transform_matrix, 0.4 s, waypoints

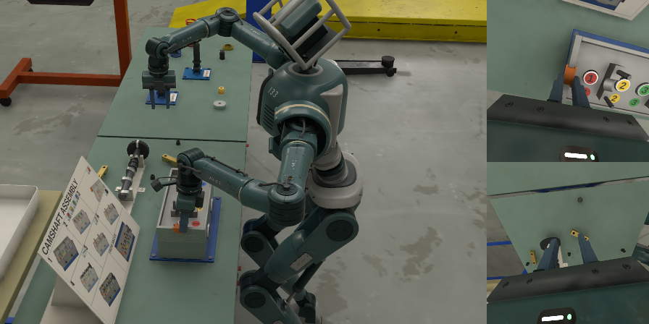R 500 -200 192, 0 0 -100, -99 -13 0, 38. L 354 365 125, 12 4 -99, 0 -100 -4, 16. Base. Camera 154 1717 1229, 2 -84 -55, -100 -4 2
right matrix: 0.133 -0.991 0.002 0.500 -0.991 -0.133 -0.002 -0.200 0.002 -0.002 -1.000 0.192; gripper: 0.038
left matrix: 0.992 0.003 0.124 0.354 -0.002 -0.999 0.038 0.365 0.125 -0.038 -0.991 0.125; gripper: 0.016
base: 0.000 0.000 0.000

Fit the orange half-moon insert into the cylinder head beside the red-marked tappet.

right matrix: 0.133 -0.991 0.001 0.500 -0.991 -0.133 -0.003 -0.200 0.003 -0.001 -1.000 0.192
left matrix: 0.993 0.001 0.115 0.353 -0.003 -0.999 0.036 0.365 0.115 -0.037 -0.993 0.112; gripper: 0.000
